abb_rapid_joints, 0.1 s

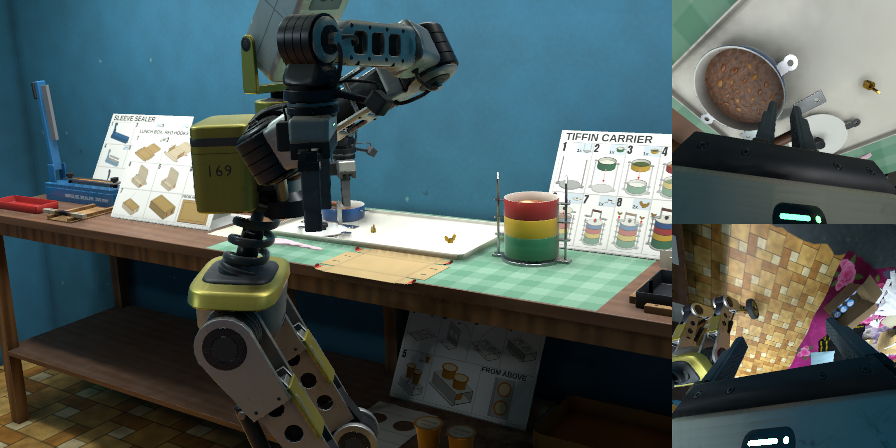R joints 118 12 69 104 60 96 58, 160 -554 1116, 0 0 -100, 0 -100 0, 110. L joints 117 117 -112 57 -101 86 -44, 90 745 848, 0 -1 -100, 22 -97 1, 20. Torso joints 389. Base. Camera 279 -1590 1349, -9 97 -23, 100 8 -5
T_ROB_R: MoveAbsJ [118.5,12.2,69.3,103.5,59.6,95.8,57.6], vmax, fine, tool0;
T_ROB_R: g_MoveTo 110.0;
T_ROB_L: MoveAbsJ [117.3,116.8,-112.1,57.2,-101.3,86.1,-43.8], vmax, fine, tool0;
T_ROB_L: g_MoveTo 19.6;
Set_torso [388.9];
Set_base [0.0,0.0,0.0];

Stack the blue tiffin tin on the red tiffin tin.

T_ROB_L: MoveAbsJ [119.6,116.3,-118.1,55.1,-99.6,82.2,-43.9], vmax, fine, tool0;
T_ROB_L: g_MoveTo 0.0;
